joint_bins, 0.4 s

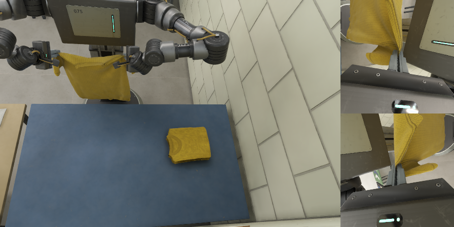R joints 109 47 -101 139 -48 53 120, 232 -175 1200, -70 31 -64, 67 0 -74, 3. L joints 108 40 -101 138 -43 50 126, 232 135 1200, -70 -31 -64, -67 0 74, 3. Torso joints 850. Base. Camera 976 158 2075, -44 17 -88, 7 99 15

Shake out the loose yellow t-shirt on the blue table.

130 128 127 128 129 130 129 13 130 128 127 128 130 129 129 10 102 128 128 128
